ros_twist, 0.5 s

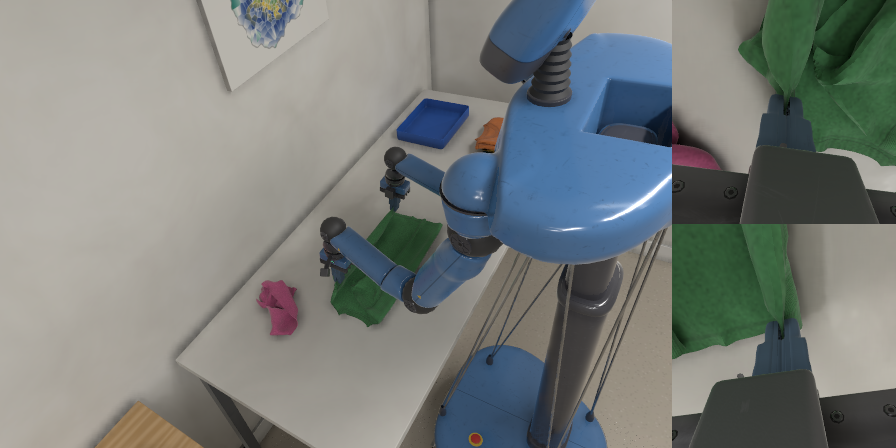R 566 -263 855, 11 0 -99, 99 1 11, 3. L 561 114 867, 10 0 -100, -100 -1 -10, 3. Base. Camera -175 901 2086, 49 -55 -68, -83 -54 -16

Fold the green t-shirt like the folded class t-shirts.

right_twist: {linear: {x: -0.059, y: -0.001, z: -0.023}, angular: {x: 0.01, y: -0.15, z: 0.00}}
right_gripper: {position: 0.000}
left_twist: {linear: {x: -0.072, y: 0.001, z: -0.025}, angular: {x: 0.00, y: -0.20, z: 0.00}}
left_gripper: {position: 0.000}
cmd_vel: {linear: {x: 0.000, y: 0.000}, angular: {z: 0.000}}
